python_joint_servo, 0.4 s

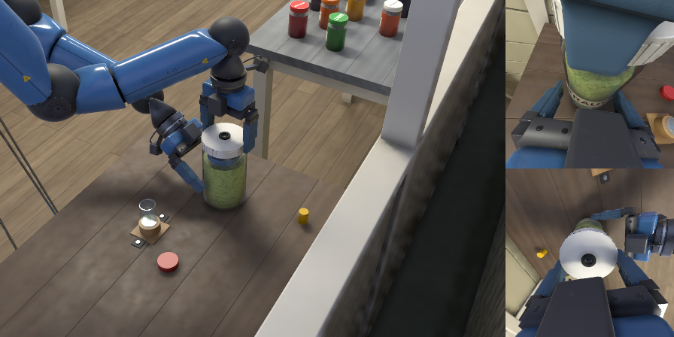R joints -5 20 85 0 -105 147, 555 -173 163, 0 -1 -100, -62 79 -1, 93. L joints -33 13 55 52 -21 -61, 528 -156 50, 50 -67 -55, -80 -60 0, 94. Torso joints 803. Base. Camera 298 -1091 916, 24 71 -66, 96 -29 3
right.servo_j([-0.093, 0.353, 1.482, -0.007, -1.832, 2.566])
right.gripper.move(0.093)
left.servo_j([-0.584, 0.235, 0.961, 0.907, -0.363, -1.064])
left.gripper.move(0.094)
torso.move(0.803)
base.move(0.000, 0.000, 0.000)

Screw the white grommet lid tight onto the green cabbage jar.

right.servo_j([-0.095, 0.352, 1.483, -0.004, -1.831, 2.579])
right.gripper.move(0.094)
left.servo_j([-0.587, 0.236, 0.958, 0.894, -0.350, -1.048])
